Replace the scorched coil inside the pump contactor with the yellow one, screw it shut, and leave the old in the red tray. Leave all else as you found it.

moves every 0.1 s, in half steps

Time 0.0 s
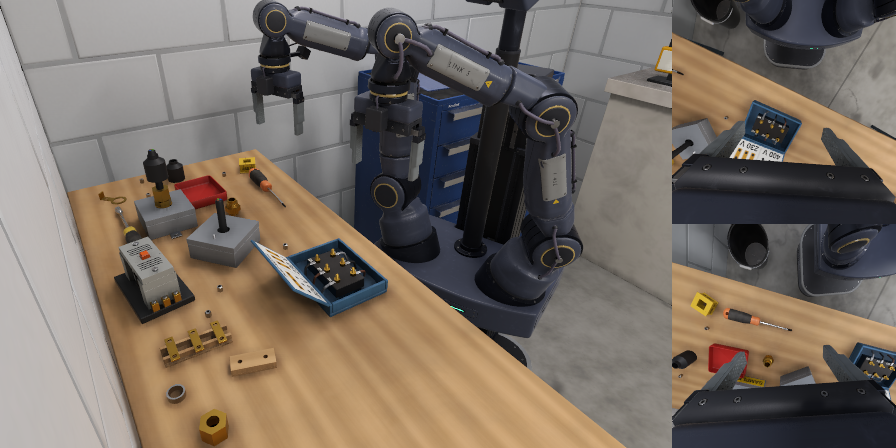C532 R466596504500600500580500439110e537560529 L521592441500600500580500440110e592566450

R502498500500500500460 L504498500
R500504506500492500460
R493512515500480500460
R482522529500462500460
R473534540500446500469
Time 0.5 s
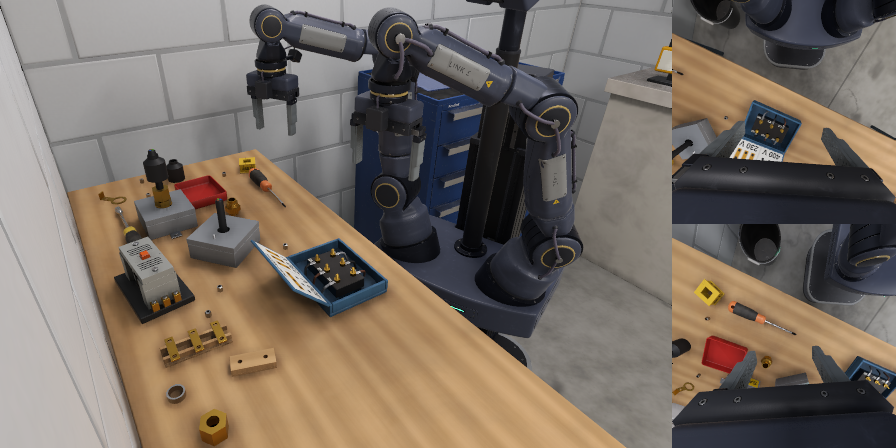C532 R463600509500600500591500458072e535560532 L521592441500600500580500440110e592566450

R466542546500436500500
R464546549500430502500
R464548551500428502500
R466552550500426500500
R471558540500430500500
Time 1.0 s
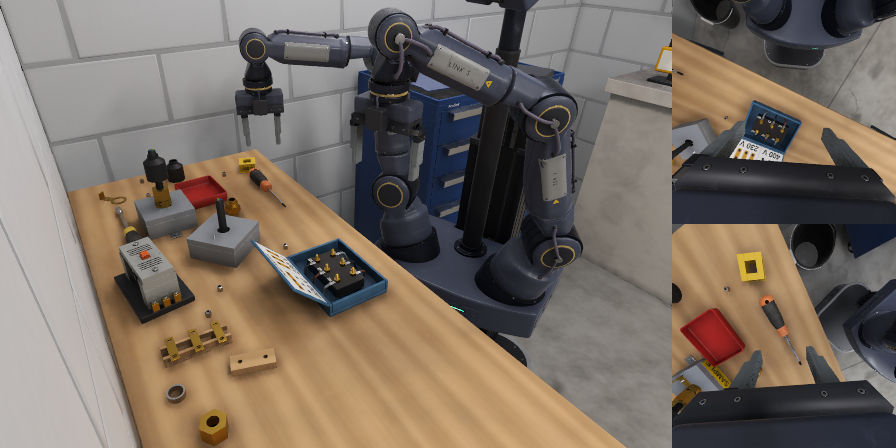C532 R453614522501600500597499523063e530562537 L521592441500600500580500440110e592566450

R480564529500440502500
R491560519500454502500
R497548510500468502500
R502528502500482500500
R504510500500494500500
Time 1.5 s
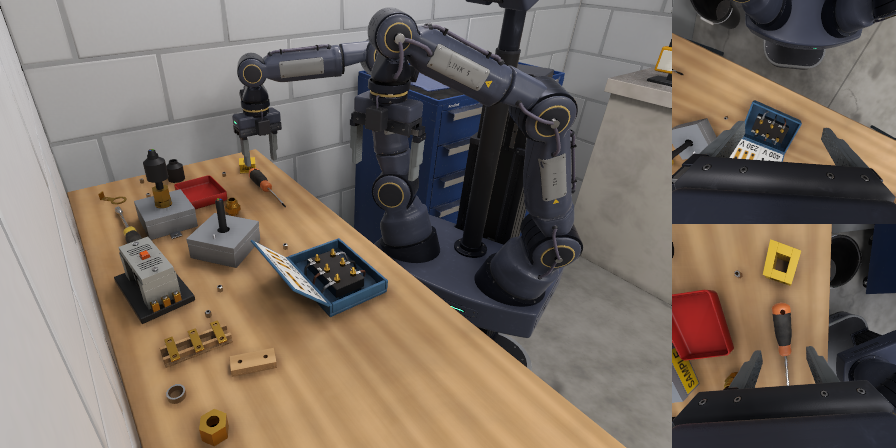C532 R450627525501600500585500553063e527562539 L521592441500600500580500440110e592566450

hold
hold
hold
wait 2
R504494500
hold
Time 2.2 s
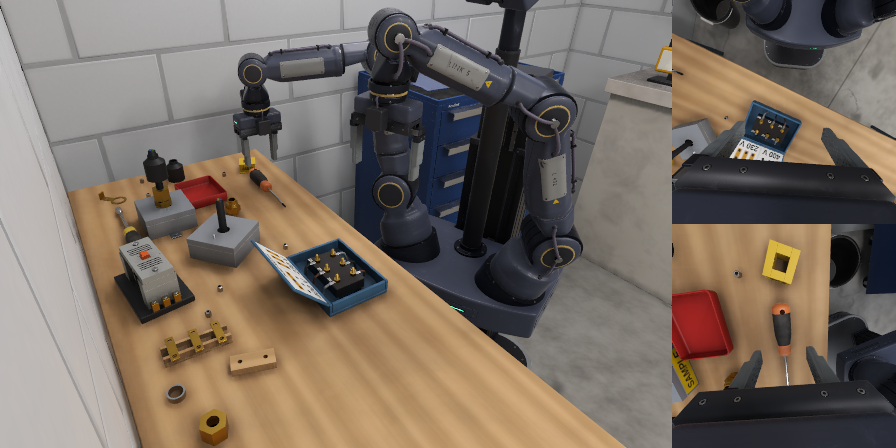C532 R450626525500600500585500553063e527562539 L521592441500600500580500440110e592566450

hold
R504498500
hold
R504502500
R504520500
R502536500
R502544500
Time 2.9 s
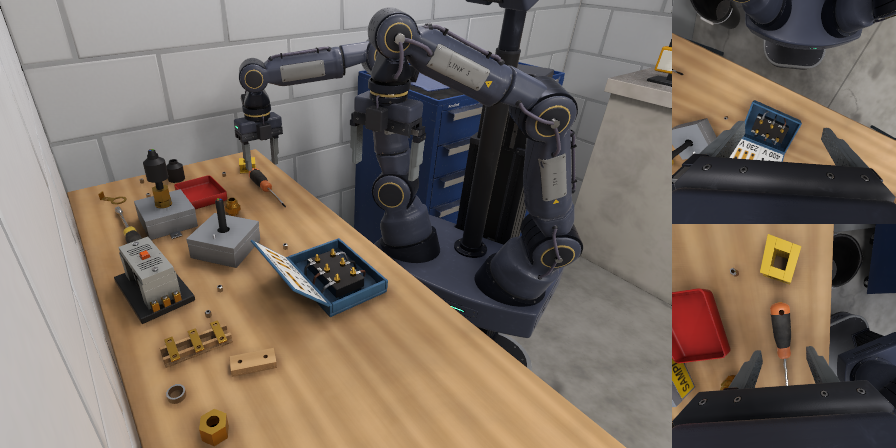C532 R451631525500600500585500553063e527562539 L521592441500600500580500440110e592566450

R502544500
R502538500
R502532500
R504530500
R504526500
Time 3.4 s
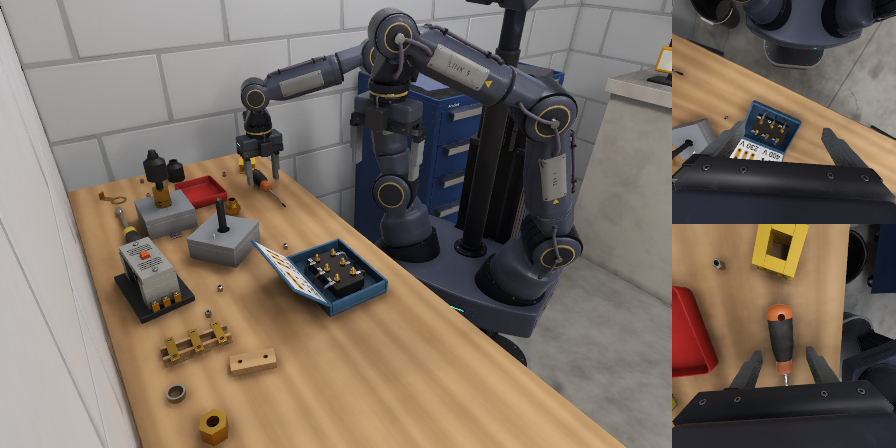C532 R451641525500600500585500553063e525563540 L521592441500600500580500440110e592566450

hold
R502502502
R502498502500500502460
R502498500500500500460
R504496500500500500460
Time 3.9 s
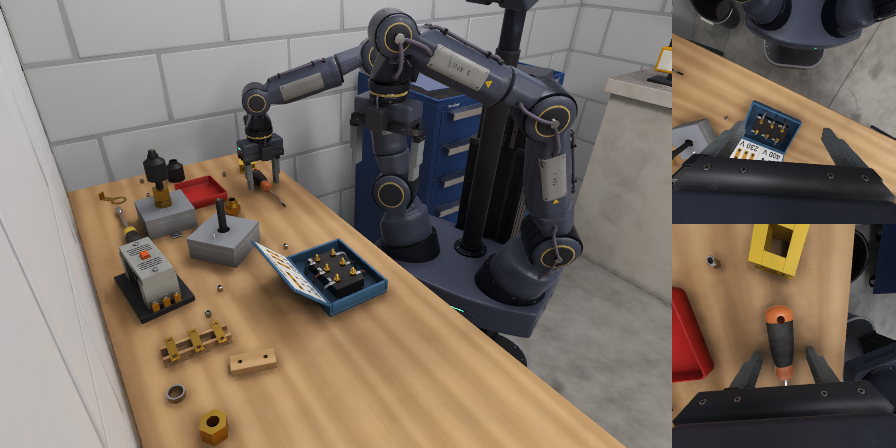C532 R451643525500600500585500553057e525563540 L521592441500600500580500440110e592566450

R504498500500500500460
R502498500500500500460
R502498500500500500469
hold
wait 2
R502494500e503494492 L502494500
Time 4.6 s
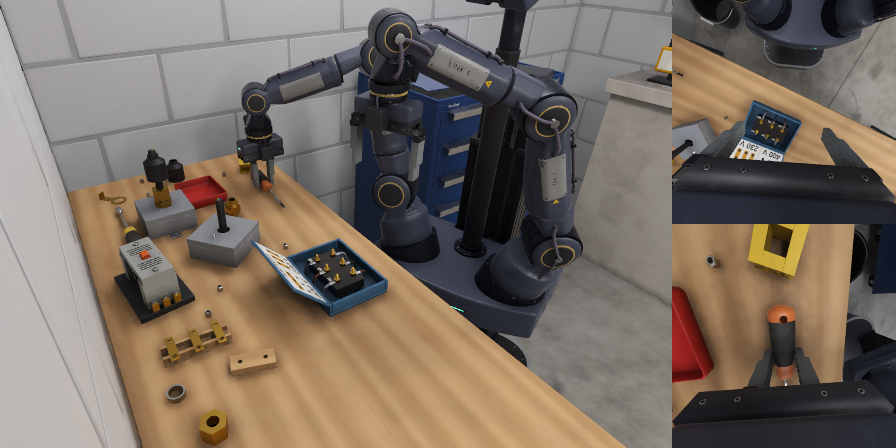C532 R451643525500600500585500553031e525563540 L521592441500600500580500440110e592566450

R502484500e503484492 L502486500e500486500
R504474500e500476498 L504476500e502476500
R504468500e500468502 L504468502e502468500
R504460500e500462500 L504462502e500462500
R502452500e500460500 L502454500e498460500
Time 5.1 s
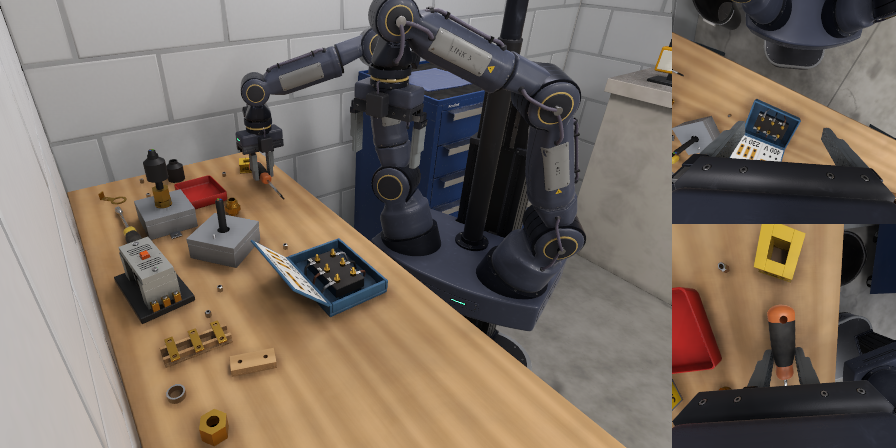C532 R451636525500600500585500553031e525556539 L521585441500600500580500440110e591559450

R502446500e502458500 L502446500e496458506
R502446500e502456498 L504446500e497456508
R502448500e502456498 L504450500e502454504
R504454500e500458500 L504456500e502458498
R502454500e500458500 L502454500e500458502
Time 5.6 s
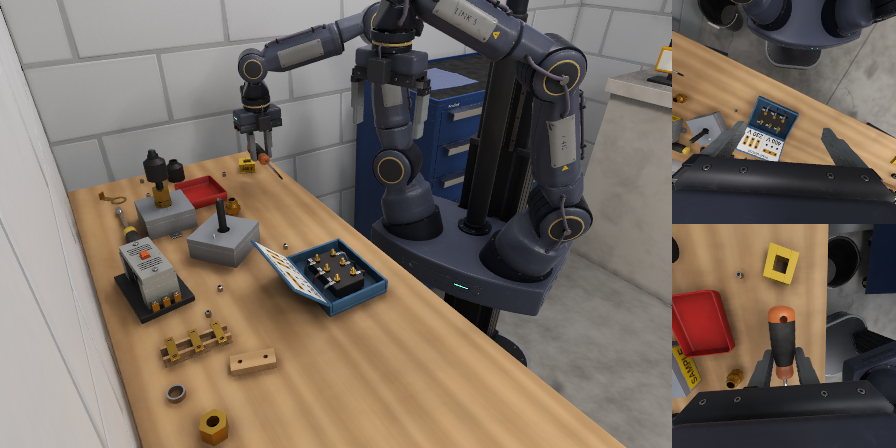C532 R451623525500600500585500553031e525543539 L521571441500600500580500440110e591547451

R502454500e500458500 L502454500e500458502
R504454500e500458500 L504454500e502456498
R504454500e502458500 L504456500e502458498
R504454500e500458500 L504456500e502458500
R502452500e500458500 L504454500e500456500
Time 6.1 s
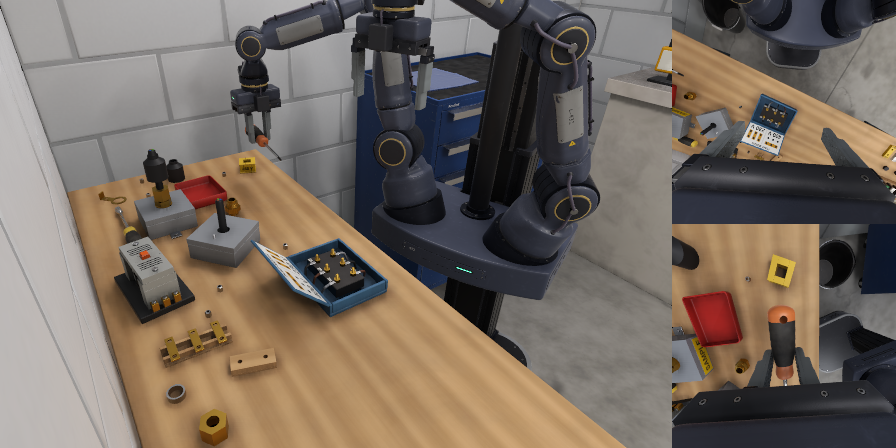C532 R451610525500600500585500553031e525531539 L521559441500600500580500440110e591535451

R502454500e500458500 L504454500e500458500
R504452500e500456500 L504452500e500456500
R504454500e500456500 L504454500e500456498
R504454500e500456500 L504454500e500456496
R502452500e500456500 L504452500e500456500
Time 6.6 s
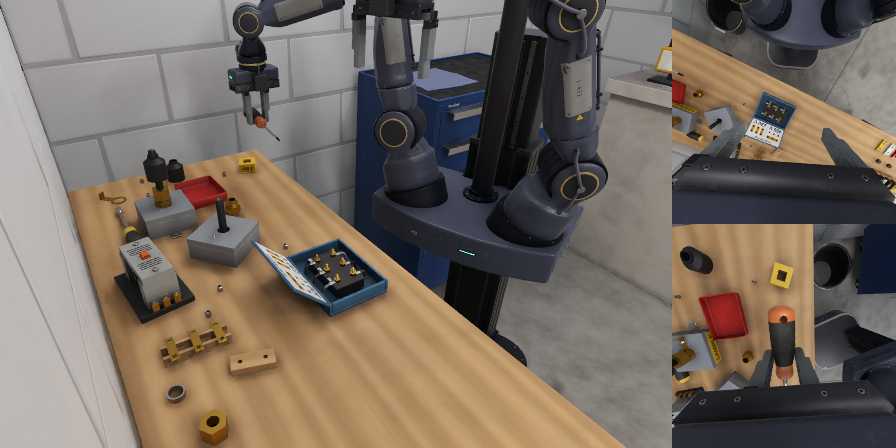C532 R451598525500600500585500553031e525519539 L521547441500600500580500440110e591523451

R502452500e500456500 L504454500e500456500
R504452500e502456500 L504454500e500456500
R504454500e502458500 L504456500e500458498
R504452500e502458500 L504454502e500458502
R504454500e500458500 L504454500e500458500
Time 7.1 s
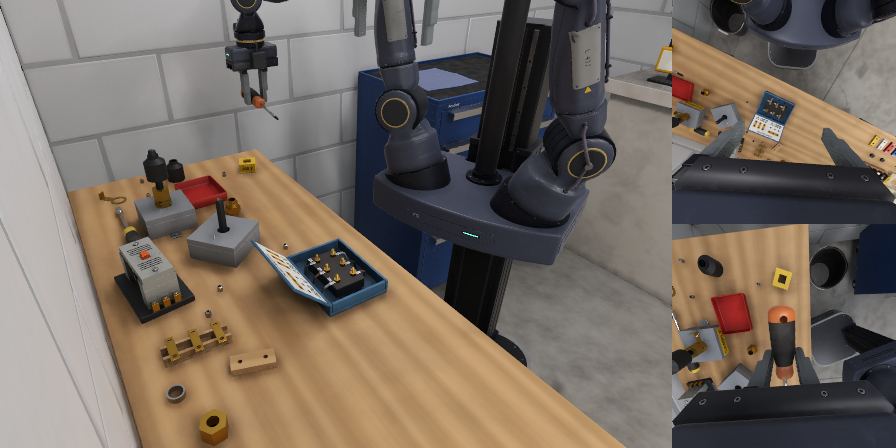C532 R451586525500600500585500553031e525506539 L521534441500600500580500440110e591510451

R504454500e500458498 L504454500e500458500
R502454500e500456500 L504454500e500456496
R504460500e498456500 L504462500e503456492
R504470502e498462502 L504472500e506460494
R504478500e498474502 L504478500e504474498
